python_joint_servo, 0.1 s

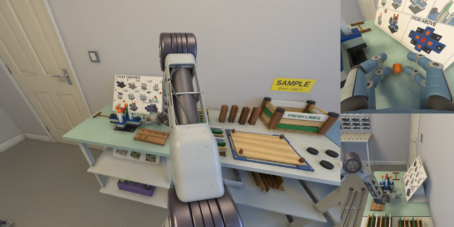R joints 45 43 117 137 50 -75, 875 -378 29, 89 -15 -42, -17 -99 0, 43, tips 18 -29 146, 18 30 146, -18 24 147, -18 -24 147. Torso joints 315. Base. Head -52 31. Camera 295 119 511, 52 -68 -51, -79 -61 0
arm.servo_j([0.785, 0.756, 2.051, 2.384, 0.876, -1.315])
arm.gripper.move(0.043)
arm.move_thumb(0.018, -0.029, 0.146)
arm.move_index(0.018, 0.030, 0.146)
arm.move_middle(-0.018, 0.024, 0.147)
arm.move_ring(-0.018, -0.024, 0.147)
torso.move(0.315)
base.move(0.000, 0.000, 0.000)
head.move(-0.915, 0.541)

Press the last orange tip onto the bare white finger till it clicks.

arm.servo_j([0.783, 0.757, 2.049, 2.388, 0.875, -1.316])
arm.move_index(0.018, 0.029, 0.146)
arm.move_middle(-0.018, 0.025, 0.147)
arm.move_ring(-0.018, -0.025, 0.147)
